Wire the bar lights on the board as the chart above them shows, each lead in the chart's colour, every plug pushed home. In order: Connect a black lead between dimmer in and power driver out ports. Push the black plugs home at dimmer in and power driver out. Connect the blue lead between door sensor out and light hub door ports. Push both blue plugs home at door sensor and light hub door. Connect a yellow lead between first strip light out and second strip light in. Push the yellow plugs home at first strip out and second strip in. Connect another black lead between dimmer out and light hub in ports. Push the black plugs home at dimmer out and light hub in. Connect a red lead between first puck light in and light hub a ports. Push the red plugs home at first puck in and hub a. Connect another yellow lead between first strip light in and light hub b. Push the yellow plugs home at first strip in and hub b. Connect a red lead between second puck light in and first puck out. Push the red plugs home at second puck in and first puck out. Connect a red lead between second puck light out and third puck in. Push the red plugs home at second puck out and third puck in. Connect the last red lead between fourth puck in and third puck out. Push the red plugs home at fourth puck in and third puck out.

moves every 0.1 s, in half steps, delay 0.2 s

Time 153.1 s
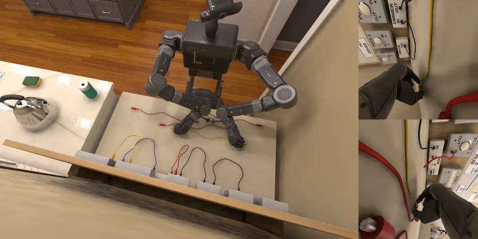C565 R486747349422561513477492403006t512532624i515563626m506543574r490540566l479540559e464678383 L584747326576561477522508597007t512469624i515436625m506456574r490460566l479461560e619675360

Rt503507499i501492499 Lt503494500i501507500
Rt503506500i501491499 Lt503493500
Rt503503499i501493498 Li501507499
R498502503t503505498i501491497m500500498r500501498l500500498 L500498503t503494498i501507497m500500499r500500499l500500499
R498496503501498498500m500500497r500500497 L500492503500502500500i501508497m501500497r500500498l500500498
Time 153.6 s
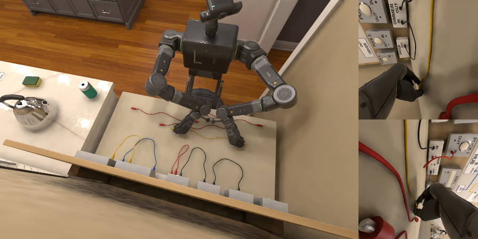C565 R486747349422561513478492403001t512536625i515560627m506543574r490540566l479540559e464678383 L584747326576561477522509597002t512465625i515441627m506456575r490460566l479461560e619675360

R498484503500494497500t503506498i502490497m500500497r500500497l500500497 L499480502500504500500r500500497l500500497
R498468503500490497500i501492498m500500497r500500497 L493466502500506500500i501506498m500500497r500500497
R496450502497486498500 L486450502500510500500m500500497l501499498
R494440498495480496500 L477440500499514502500e508460509
R490434490494472495500 L465434496500520503500
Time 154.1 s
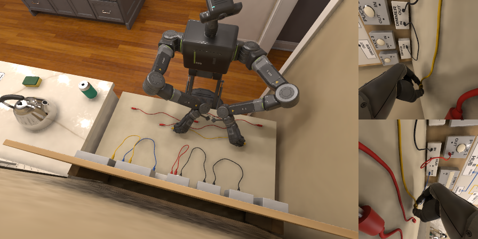C565 R486743349422562509482492402001t514535624i516558626m506544570r490540562l479540556e462675383 L584743325575561475526508596002t514466625i516442626m506456571r490460562l478461557e620673361

R487432485492466494500e450432530 L454432490500524503500t500493498m500500498r500499499l500500499
R485438481492464494500t500507499m500500498r500501499l500501499 L454436488499524502500
R487444485492462494500 L458444489498524503500
R490458490494468495500 L472456494499522502500
R494464498495476496500 L484464498499518502500
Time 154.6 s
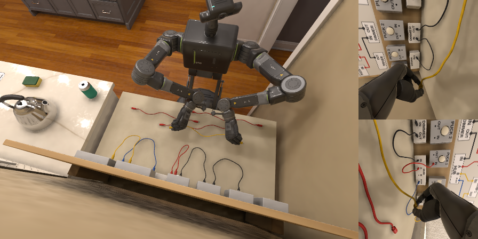C565 R484728344426565485508486401001t514534625i516558626m506544569r490541561l479540555e452661389 L574728323568563462542509590002t513466625i516442626m507456568r490459561l479460555e622663363

R497480500497486498500 L494478501
R499490502
hold
hold
R497490500500496500500 L480486507499506502500
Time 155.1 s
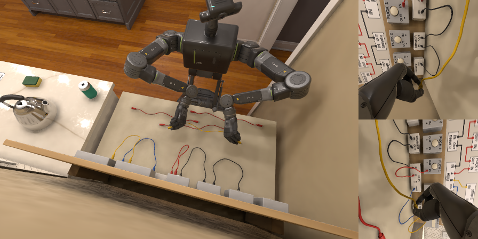C565 R483722343430566472523483404001t513534625i516558626m506544568r490541561l478541555e443655395 L571722321563563455551510585002t513465625i516442626m507456568r490459561l479460555e625659366

R494480498498492499500 L456472514499510502500e476482495
R488468496497486498500 L429456521498518503500e460474493
R483464492495482496500 L411452525496522502500e450470490
R480462490495480496500 L402452523494524505500e446474489
R478466486495478496500 L399462521495526506500e443478489
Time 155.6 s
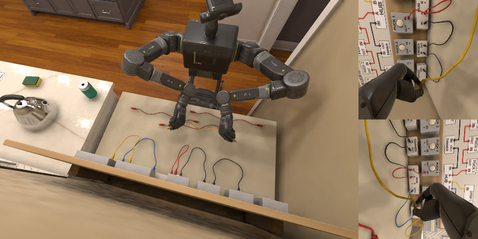C565 R482718341433566466529481406001t513534625i516558626m506544568r490541561l478541555e440654398 L561716324558564449558512580002t513465625i516442626m507456568r490459561l479460555e621656365

R476466482495476496500 L395468516494528508500e443484489
R474470478494476495500 L393474512494528508500e441494488
R471472473494476495500 L391480508494530508500e444502488
R469474469494476495500 L392488503494530508500e444508488
R468478466494474495500 L394498497494530508500e447514487
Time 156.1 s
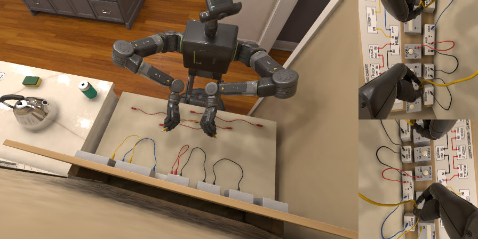C565 R476710336443567451546476414001t513534625i516558626m506544568r490541561l478541555e427651409 L534708327541563434574519564002t513465625i516442626m507456568r490459561l479460555e606651362

R469482464494474495500 L396506491494532511500e451520488
R466486459494472495500 L398514485494534511500e457528487
R466488456494472495500 L400520479496534509500
R465498453494472495500 L406532471497534508500
R468500450492470497500 L409536464497534508500e468542489
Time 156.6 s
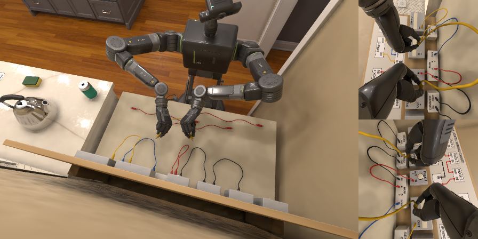C565 R469706326459565437563470428001t513534625i516558626m506544568r490541561l478541555e417654421 L506709324517562423587528541002t513466625i516442626m507456568r490459561l479460555e593655359

R467504447492470497500 L416544456498536506500
R471506445494470495500 L422548451499538504500
R475512443492468494500 L434556442500538500500
R479516439491466496500 L441562432498538499500
R483522439491468496500 L455564423496538495500
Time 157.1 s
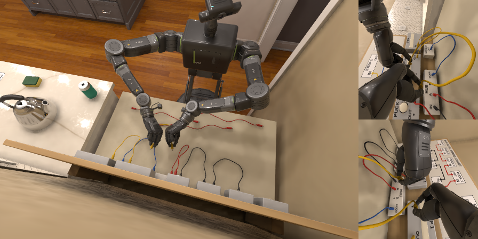C565 R461707312479563425578464448001t513534625i516558626m506544568r490541561l478541555e412661424 L482720314491561421594531513002t513466625i516442626m507456568r490459561l479460555e584666356

R490524440494468495500 L468564420496538492500
R498524450494472495500 L484554425497532490500
R503518462495478496500 L498544440498526493500
R504514475495484496500 L503530457498518493500
R507506485496490499500 L506518472498512496500
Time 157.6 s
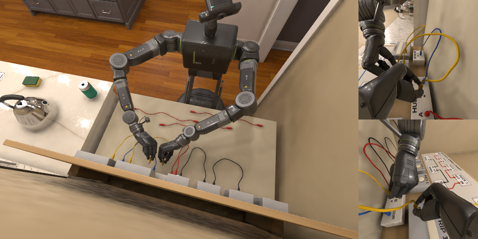C565 R458713297502559419587459472001t513534625i516558626m506544568r490541561l478541555e415674415 L471735296472561426596525484002t513466625i516442626m507456568r490459561l479460555e576680356

R505502494 L504506488
hold
hold
hold
hold
hold
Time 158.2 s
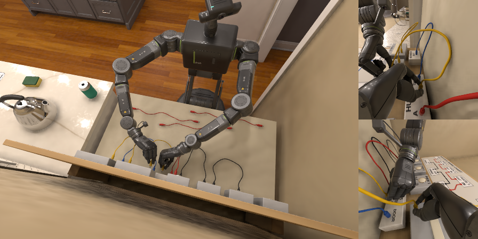C565 R459715293507557418588458478001t513534625i516558626m506544568r490541561l478541555e418679411 L472739290468561428595523477002t513466625i516442626m507456568r490459561l479460555e572686357

hold
R507496500 L507496500
hold
hold
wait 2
R500496497501496498500t501509497 L499498494504498498500
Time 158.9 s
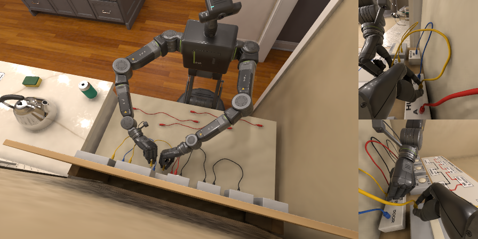C565 R459715293507557418588458478001t513534625i516558626m506544568r490541561l478541555e419679410 L472739290468561428595523477002t513466625i516442626m507456568r490459561l479460555e573686357

R499494492504494498500t501511497i501492498 L497498488507496498500t500491498i501507498r500500499
R498494489m500500499r500501499l500500499 L495496486506496499500i501508498m500500499r500500498l500499499
R498496489m500501498r500501498 L497496490m500500498r500499498l500499498
R499498492i502490497l500500498 L500496493
R500498493 L503496492
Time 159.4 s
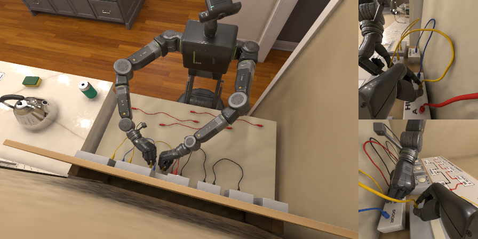C565 R459715291510558419588457480000t513536625i516558627m506544567r490542560l478541554e420678408 L471739288470564429595522480001t512465625i516442626m507456568r490459560l478459554e569684358

R498498493t501510497m500500499r500500499 L504498491
R498498493t501512496i502489496m500500498r499501498 L503500492t501490497m500500499r500500499
Rt501514495i502487495l500501499 Lt502489497i502510497m500500498l500500499
R502498497t501515495i502486495m500500498r500501498 L501498498t501487496i502511496r500499498l500499498
Rt501516495i502485495l500501499 L501496498t501486495i502513495m500499498
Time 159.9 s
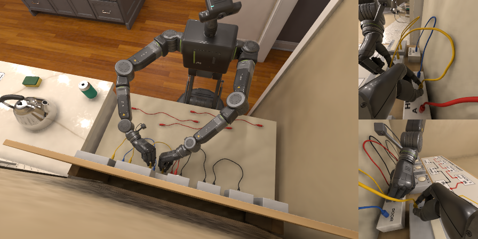C565 R458715290510558420588457480001t514536625i517558626m506545565r490542558l478541553e422679407 L471739287470564429595522480001t512465625i516442626m507456566r490458558l478459553e567685358

Rt501517494i502483494 Lt501485495i502514495r499499498
Lt502483494i503515494
Rl501500499 Lt502484494m500500499
Rm500500499
Rt500509497i500491497 Lt501492498i500507498
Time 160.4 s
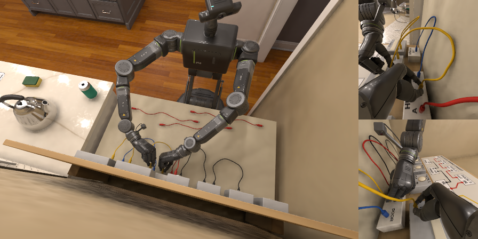C565 R458715290510559420588457480000t514536625i517558626m506545563r490543556l478542551e422679406 L471739286470564429595522480001t513465625i517443626m507455564r490457556l478458551e567685358

Rt500499500i501500500m500500501l499500501 Lt500500501i499500500m500500501
Ri500501500m500500501 Lt500501500i499499500
Rt500499500i500502500 Lt500501500i499498500
Rt500499500i500502500 Lt500502500i499498500
Rt500498500i500503500 Lt500502500i500497500
